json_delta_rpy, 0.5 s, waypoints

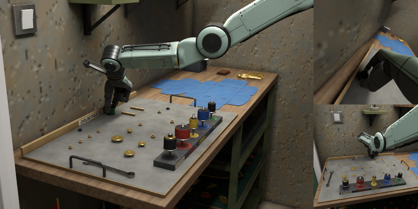R 810 129 43, 24 7 -97, 26 -97 0, 15, tips 20 32 148, 20 79 150, 8 52 84, -13 48 75. Base. Camera -164 1154 514, 57 -76 -31, -80 -60 1

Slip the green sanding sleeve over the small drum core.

{"arm": {"position": {"x": -8.6, "y": -4.5, "z": 15.2}, "rotation": {"roll": 0.0, "pitch": 0.0, "yaw": 1.9}, "grip": 0.00, "thumb": {"thumb_x": -0.3, "thumb_y": 4.8, "thumb_z": -1.0}, "index": {"index_x": 0.2, "index_y": -4.1, "index_z": -1.0}, "middle": {"middle_x": 0.0, "middle_y": 0.5, "middle_z": -1.9}, "ring": {"ring_x": 0.0, "ring_y": 1.0, "ring_z": -1.5}}, "base": {"forward": 0.1, "left": 0.0, "turn_left": 0.0}}
